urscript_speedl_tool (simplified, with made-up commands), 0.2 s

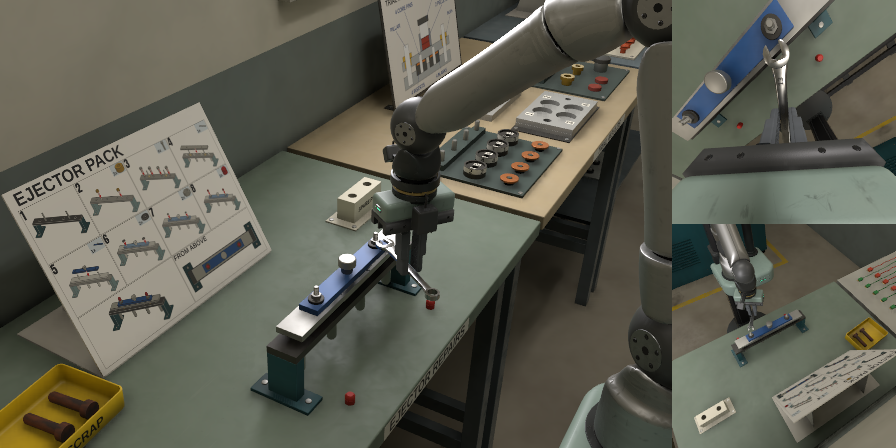R 118 649 1000, 0 100 0, 92 0 40, 12. Camera 795, 1 50 86, 100 -1 0

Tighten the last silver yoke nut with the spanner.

speedl(in_tool([-0.071, -0.096, -0.076, 0.00, 0.00, -0.10]), a=5)
rq_move(255)
